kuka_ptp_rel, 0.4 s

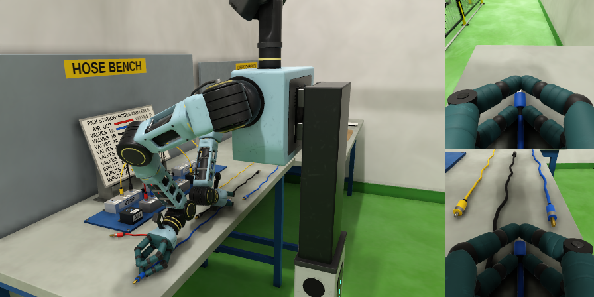R joints 72 4 -144 85 78 -102 -83, 316 -270 27, 0 -92 -39, -100 0 0, 0, tips 19 -6 129, 19 6 129, -19 10 130, -19 -9 130. L joints 72 1 -145 83 80 -102 -83, 319 259 27, 0 92 -39, 100 0 0, 0, tips 19 6 129, 19 -4 128, -19 -8 129, -19 10 130. Torso joints 834. Base. Camera -246 913 574, 42 -87 -25, -90 -43 -2

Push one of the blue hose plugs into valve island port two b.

R: PTP_REL {A1 -0.01, A2 0.00, A3 -0.01, A4 0.03, A5 0.00, A6 0.01, A7 0.05}
R: GRIP(5.3)
R: SET_thumb({thumb_x 0.0, thumb_y -6.0, thumb_z 2.6})
R: SET_index({index_x 0.0, index_y 8.4, index_z 4.2})
R: SET_middle({middle_x 0.0, middle_y 7.9, middle_z 4.4})
R: SET_ring({ring_x 0.0, ring_y -9.0, ring_z 5.0})
L: PTP_REL {A1 -0.01, A2 -0.01, A3 -0.01, A4 0.02, A5 0.01, A6 0.00, A7 0.05}
L: SET_thumb({thumb_x 0.0, thumb_y 3.0, thumb_z 1.6})
L: SET_index({index_x 0.0, index_y -4.3, index_z 3.2})
L: SET_middle({middle_x 0.0, middle_y -4.5, middle_z 3.2})
L: SET_ring({ring_x 0.0, ring_y 4.2, ring_z 3.2})
